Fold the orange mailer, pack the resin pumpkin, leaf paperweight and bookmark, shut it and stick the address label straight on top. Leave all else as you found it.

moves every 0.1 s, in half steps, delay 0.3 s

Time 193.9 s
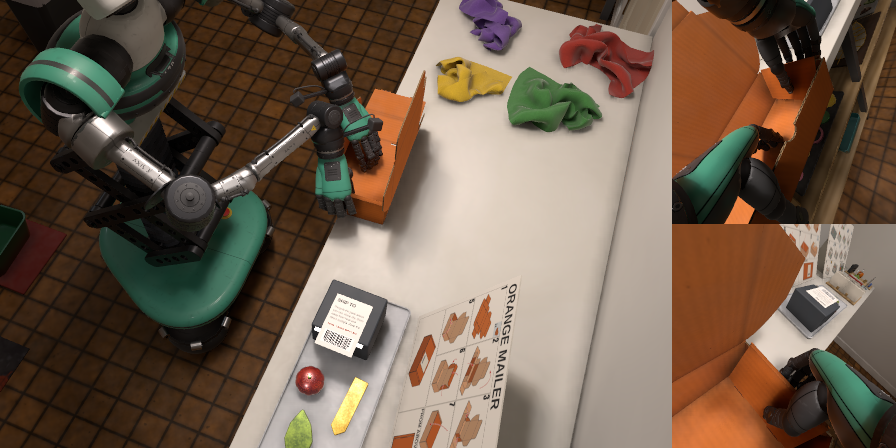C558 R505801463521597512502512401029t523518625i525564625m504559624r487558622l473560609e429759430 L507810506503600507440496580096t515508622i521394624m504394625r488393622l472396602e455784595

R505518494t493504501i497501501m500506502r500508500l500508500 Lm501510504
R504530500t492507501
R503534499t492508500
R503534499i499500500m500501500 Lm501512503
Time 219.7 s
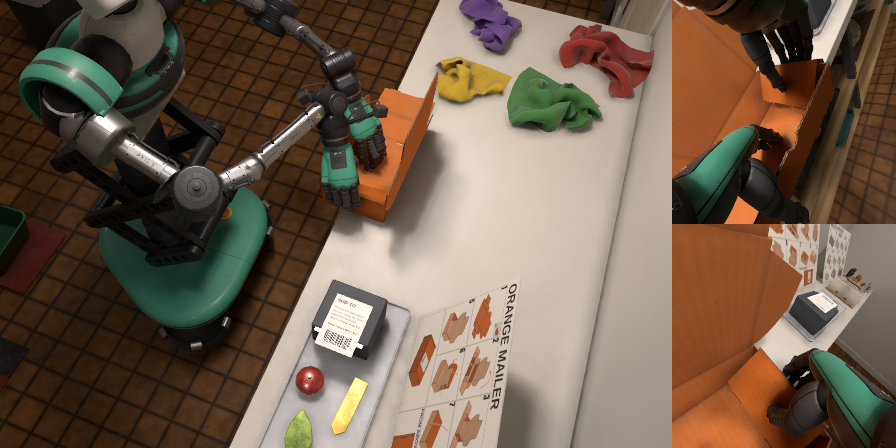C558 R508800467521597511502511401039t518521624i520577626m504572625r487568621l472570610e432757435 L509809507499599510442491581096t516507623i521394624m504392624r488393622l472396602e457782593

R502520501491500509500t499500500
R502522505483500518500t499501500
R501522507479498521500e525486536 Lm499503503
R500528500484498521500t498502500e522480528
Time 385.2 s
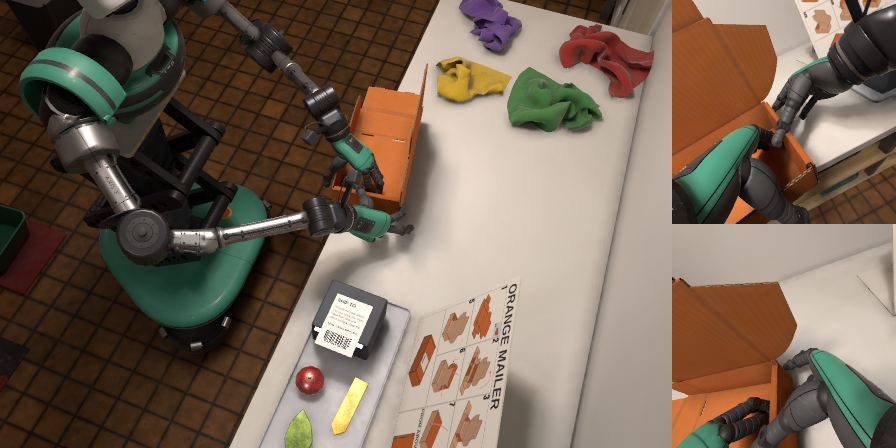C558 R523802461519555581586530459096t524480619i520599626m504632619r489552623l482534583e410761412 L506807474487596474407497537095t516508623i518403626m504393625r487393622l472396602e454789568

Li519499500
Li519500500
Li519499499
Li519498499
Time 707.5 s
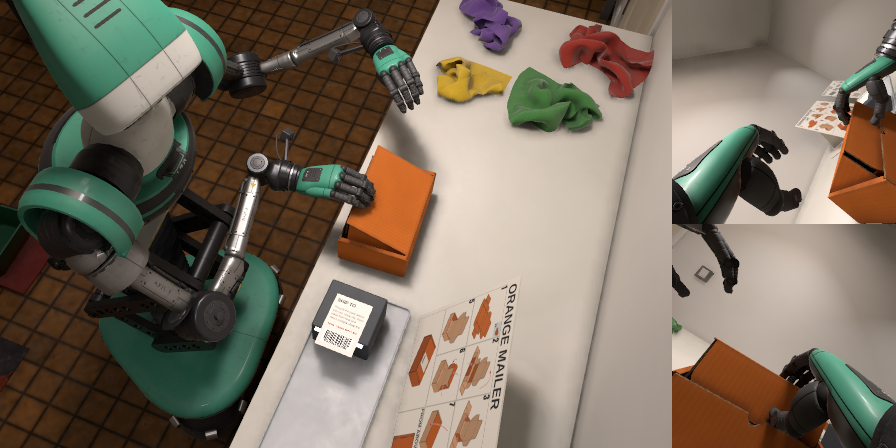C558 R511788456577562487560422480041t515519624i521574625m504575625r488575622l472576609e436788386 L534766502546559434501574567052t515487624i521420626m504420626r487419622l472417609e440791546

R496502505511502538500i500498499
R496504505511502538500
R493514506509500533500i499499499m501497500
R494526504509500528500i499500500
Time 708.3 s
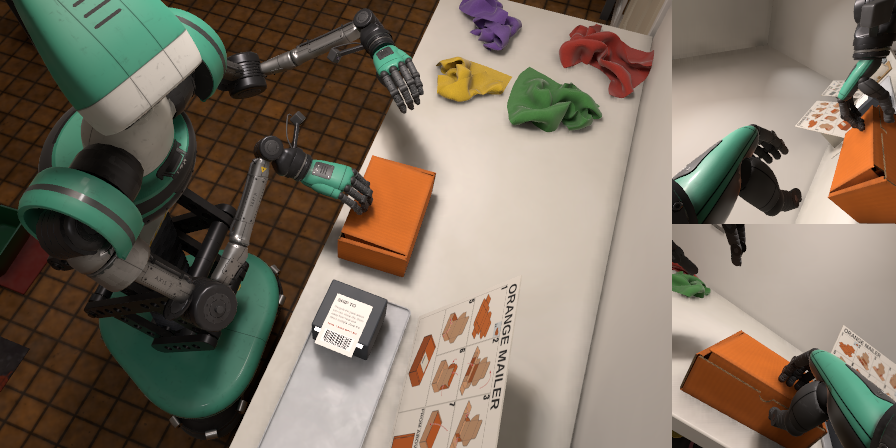C558 R508793458541591496587459471038t515520624i521573625m504574625r488575622l472576609e436790393 L534766502546559434501574567052t515487624i521420626m504420626r487419622l472417609e440791546

R498488499e509492500
R499466497501502503500
R498444486503500504500m499499500
R490434469504500506500m500502500
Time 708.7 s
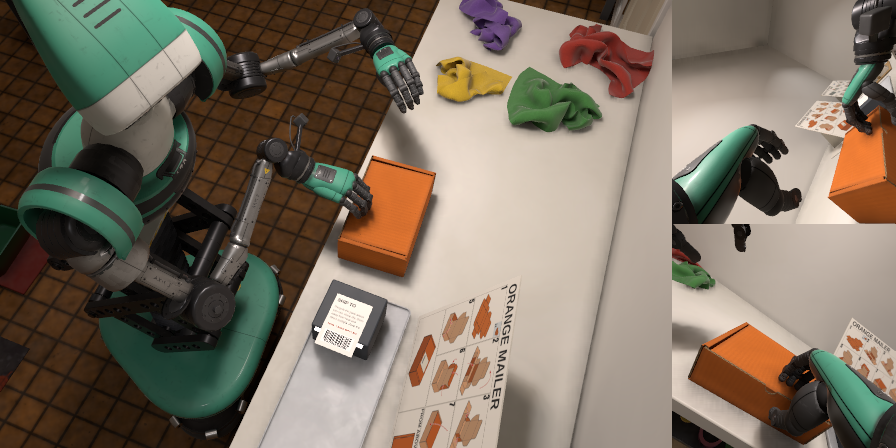C558 R508795458536593497589464471039t515520624i521573625m505574625r488575622l472576609e435791394 L534766502546559434501574567052t515487624i521420626m504420626r487419622l472417609e440791546

R486432454503500508500m500502500
R483432450502500510500
R490454464501500507500
R496480485
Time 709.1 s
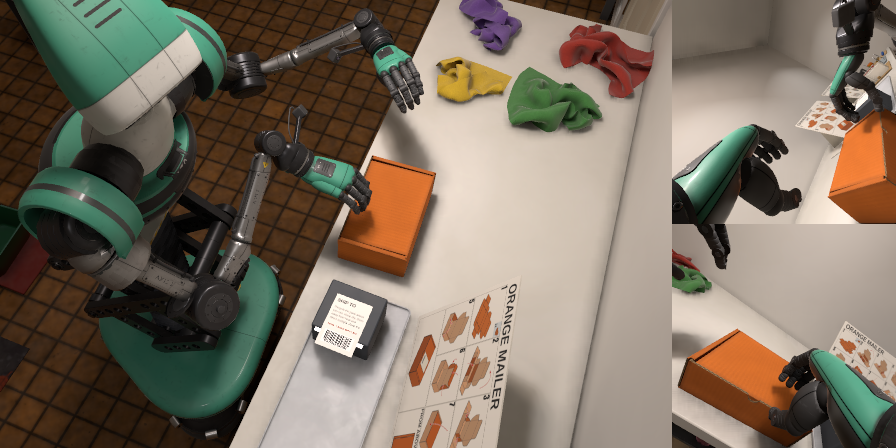C558 R506785454533594499590468470038t515520624i521574625m504573625r488575622l472576609e437789394 L534766502546559434501574567052t515487624i521420626m504420626r487419622l472417609e440791546

hold
hold
hold
hold
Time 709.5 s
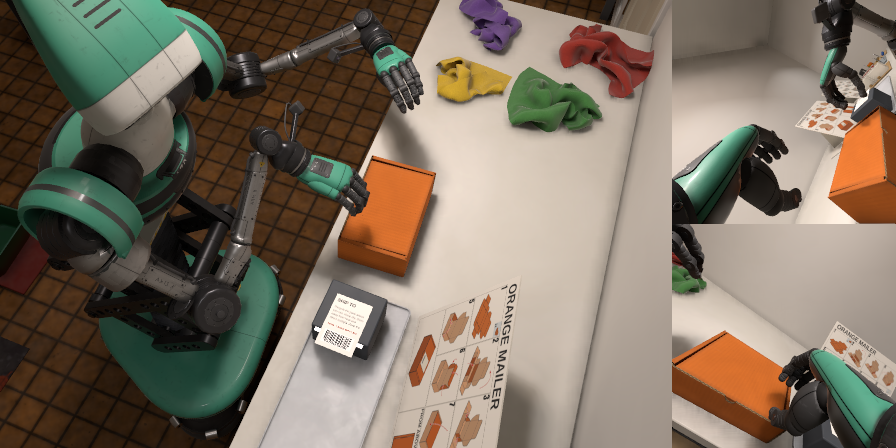C558 R504777448530596500591472470038t515520624i521574625m504574625r488575622l472576609e439787392 L534766502546559434501574567052t515487624i521420626m504420626r487419622l472417609e440791546

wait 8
R506502454504486497500t500502500i500498500m500498500r500497500l500497500e477508441
R514506409508470493500t501505499m500499500e446516389
R516506386510462489500t500502500m500499500l500498500e423514367
R510502394510462489500t500503500i500499500e415504379
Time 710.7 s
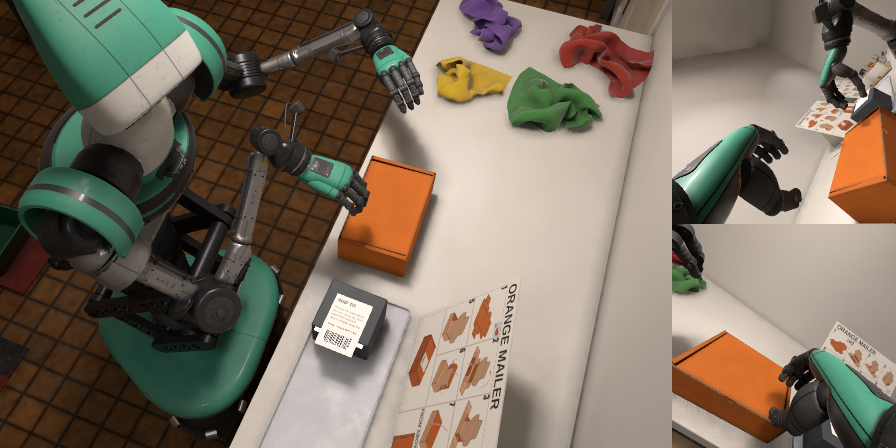C558 R504777448530596500591472470038t515520624i521574625m504574625r488575622l472576609e439787392 L534766502546559434501574567052t515487624i521420626m504420626r487419622l472417609e440791546

R506498406508462488500t500506499i500497499m500498500e413490389
R503498413508462488500t500499500i500499500m500499500
R501496417508464488500i500501500
R500494420508464488500
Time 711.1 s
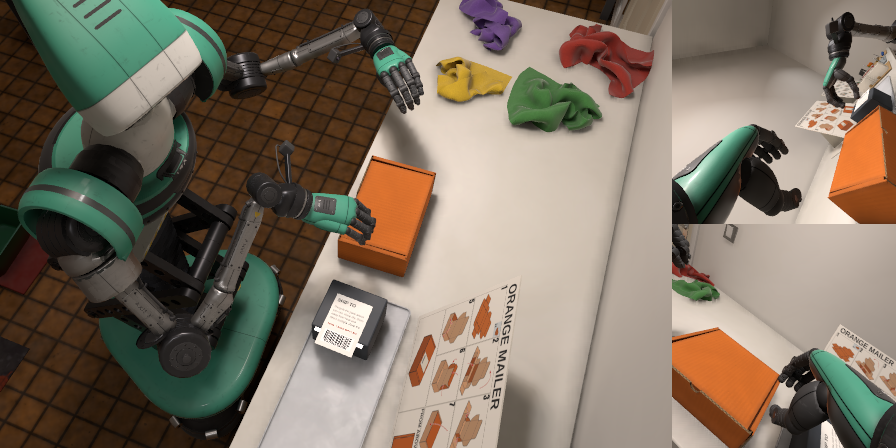C558 R507778429534593512594467490034t515523624i521572625m504572625r488572622l472574609e426789369 L534766502546559434501574567052t515487624i521420626m504420626r487419622l472417609e440791546

R497494426509462486500i500501500
R495494429509462486500
R494494433509464486500
R493494435508464488500
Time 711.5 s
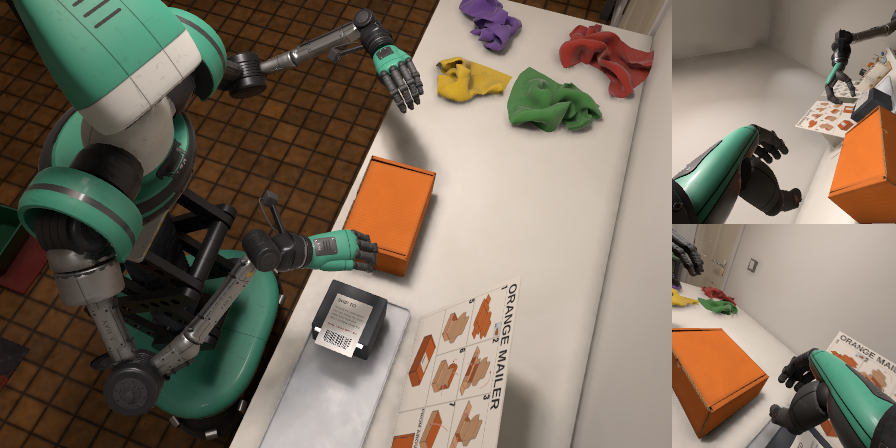C558 R507777413536590525590459513033t515523624i521571625m504571625r488572622l472574609e409783350 L534766502546559434501574567052t515487624i521420626m504420626r487419622l472417609e440791546

R491496434508464488500
R491496434508464488500e478494494
R488500435509462486500
R488502437507462485500
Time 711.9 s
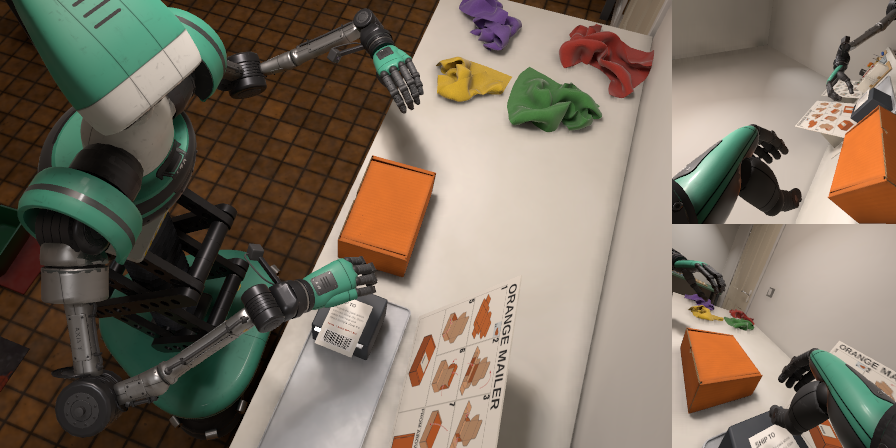C558 R506776400536585539580450534034t515523624i521572625m504571625r488572622l472574609e397772338 L534766502546559434501574567052t515487624i521420626m504420626r487419622l472417609e440791546

R486506436507462485500
R485512433507462485500
R485516427505460485500
R487520423505460485500
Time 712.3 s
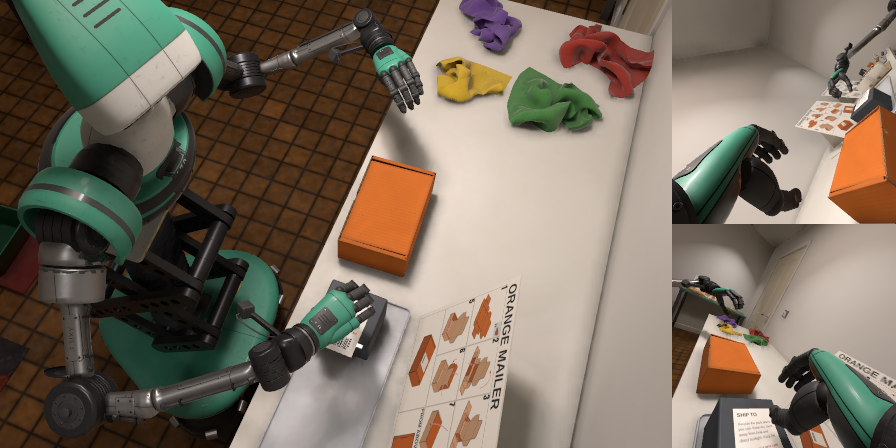C558 R504775386533579552564441549034t515523624i521572625m504571625r488572622l472574609e394773338 L534766502546559434501574567052t515487624i521420626m504420626r487419622l472417609e440791546

R490526418505462485500
R489532424505466485500
R493542468505480485500
R497548516506498487500
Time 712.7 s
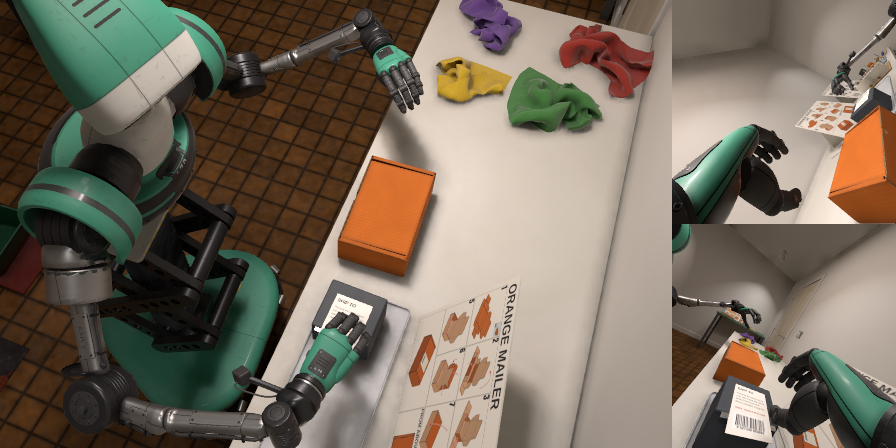C558 R501777371527573562542433561034t515523624i521572625m504571625r488572622l472574609e401776342 L534766502546559434501574567052t515487624i521420626m504420626r487419622l472417609e440791546

R499538530503504493500
hold
hold
hold
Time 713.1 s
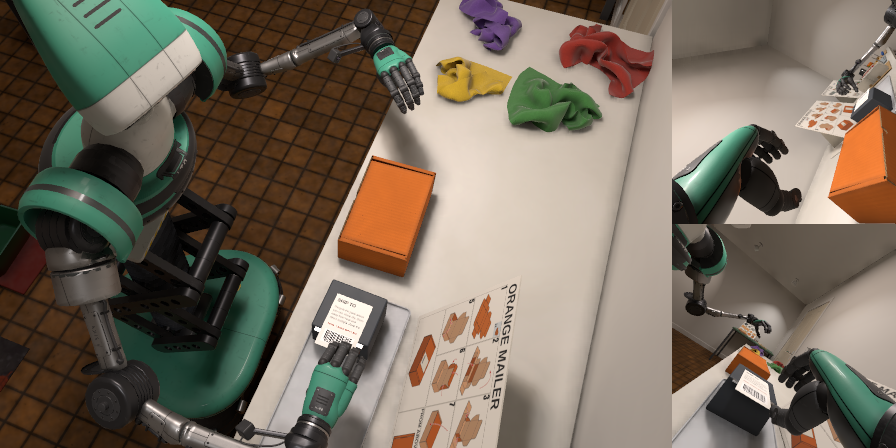C558 R500785363527567569526426562034t515523624i521572625m504571625r488572622l472574609e408778345 L534766502546559434501574567052t515487624i521420626m504420626r487419622l472417609e440791546

hold
hold
hold
hold
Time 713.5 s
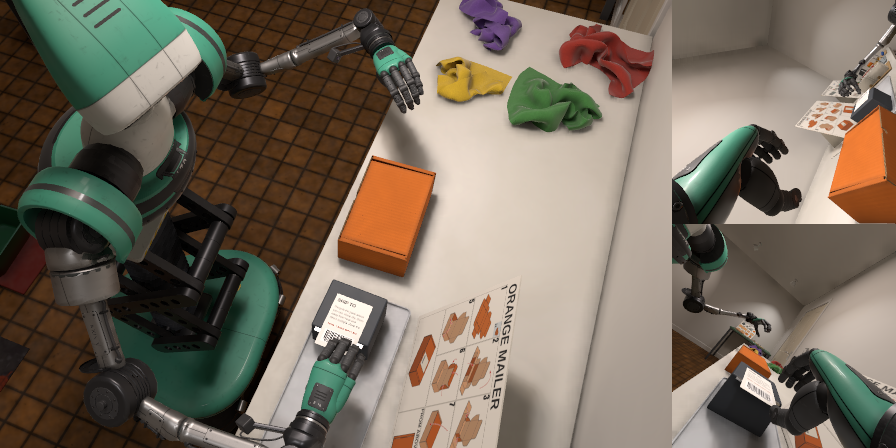C558 R500787365529567569526426562034t515523624i521572625m504571625r488572622l472574609e407780346 L534766502546559434501574567052t515487624i521420626m504420626r487419622l472417609e440791546

hold
R502508510
R507516519e501504503
R509522524
R510522522
R507522523
R508520521
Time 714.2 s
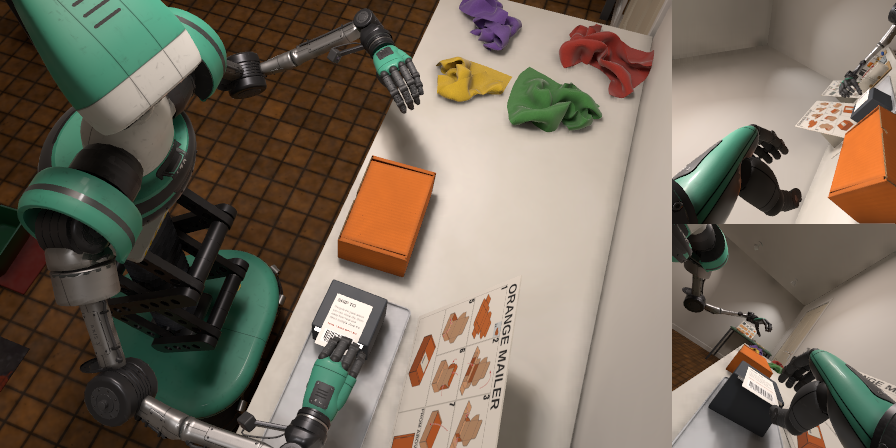C558 R500788367528567569526426562034t515523624i521572625m504571625r488572622l472574609e407780346 L534766502546559434501574567052t515487624i521420626m504420626r487419622l472417609e440791546

R505512513
hold
hold
hold
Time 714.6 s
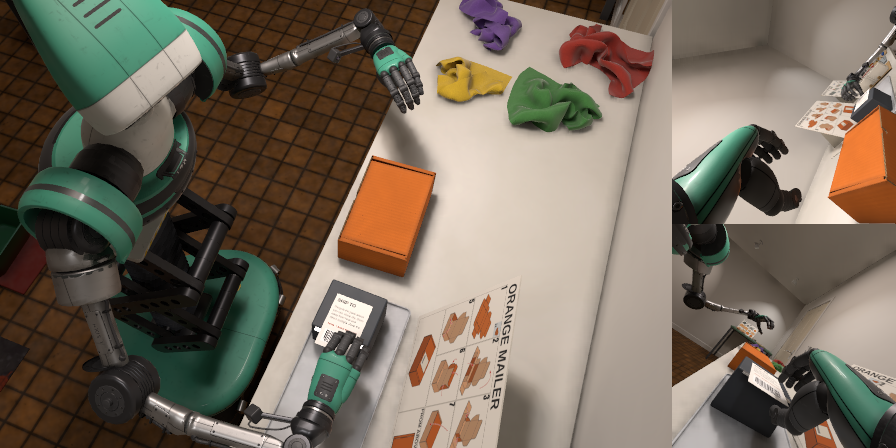C558 R502793372528567569526426562034t515523624i521572625m504571625r488572622l472574609e407782348 L534766502546559434501574567052t515487624i521420626m504420626r487419622l472417609e440791546

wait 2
R499500502
hold
Rt500502500i500499500m500498500r500497500l500497500
Rt500504500i500496500m500496500r500494500l500495500
Rt500504500m500496500l500495500
Rt500504500i500496500m500496500r500494500l500495500
Rt500504500i500496500m500496500r500494500l500495500
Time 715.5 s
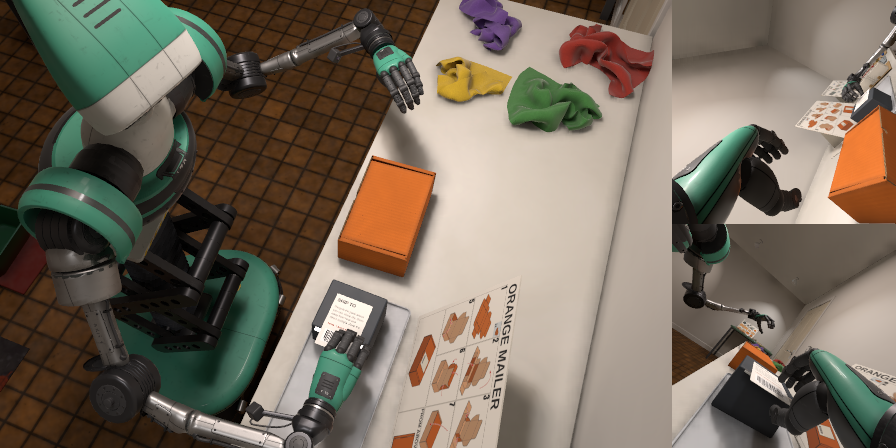C558 R502794372528567569526426562032t515524624i521571625m504570625r488570622l472572609e407782348 L534766502546559434501574567052t515487624i521420626m504420626r487419622l472417609e440791546

Rt500504500i500496500m500496500r500494500l500495500
Rt500504500i500496500m500496500r500494500l500495500
Rt500504500i500496500m500496500r500494500l500495500
Rt500504500i500496500m500496500r500494499l500495500
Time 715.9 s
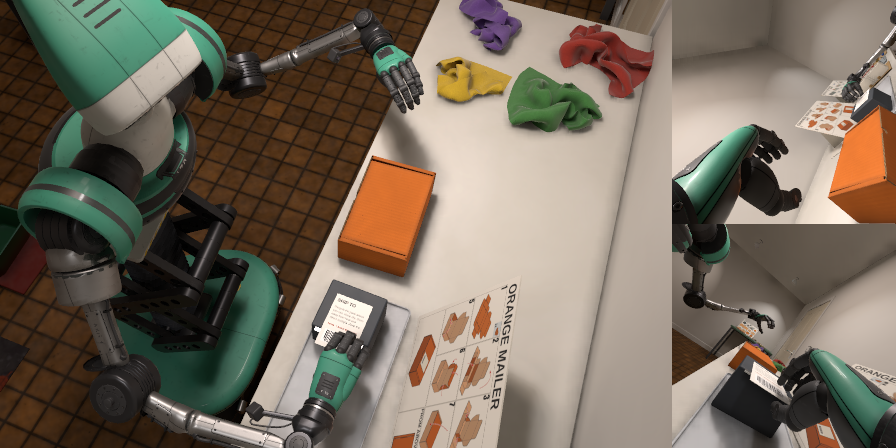C558 R502794372528567569526426562022t515529624i521566625m504565625r488562622l472565609e407782348 L534766502546559434501574567052t515487624i521420626m504420626r487419622l472417609e440791546

Rt500504500i500496500m500496500r500494499l501495500
Rt500504500i500496500m500495500r500495500l501495500
Rt500504500i500496500m500495500l500495500
Rt500504500i500495500m500495500l500496500
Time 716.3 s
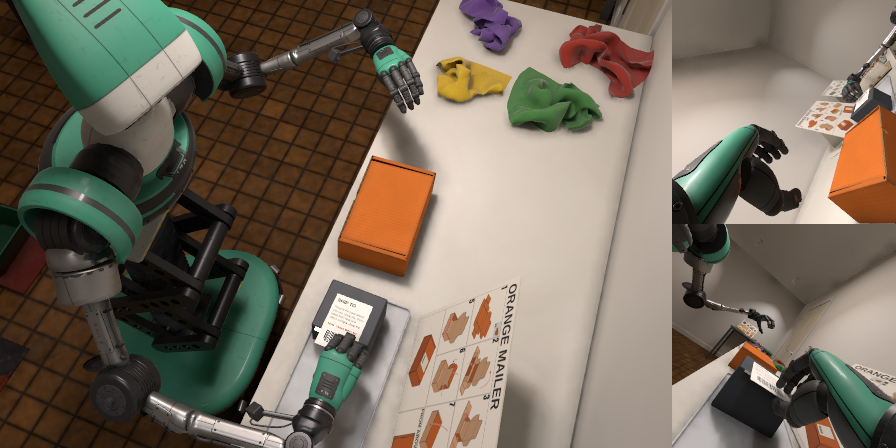C558 R502793372528567569526426562012t515534624i521561625m504560625r488555622l472559609e407782348 L534766502546559434501574567052t515487624i521420626m504420626r487419622l472417609e440791546

Rt500505500i500495500m499500500
Rt499500500i500495500
Rt500507498i500497499m500497499r500499500l500498500
Rt502521491i499490495m501493497
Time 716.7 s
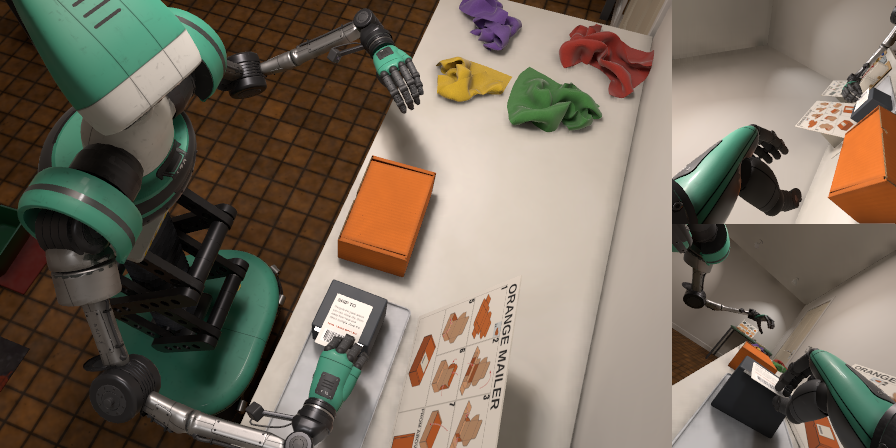C558 R502793372529567569526426562004t515536625i521556626m504556626r488551622l472553609e407782348 L534766502546559434501574567052t515487624i521420626m504420626r487419622l472417609e440791546

R500500500t505535482i499483491m501490495
Rt505536480i499480490m501487494
Rt504530483i497478489m501486493r500498499
Rr500499500
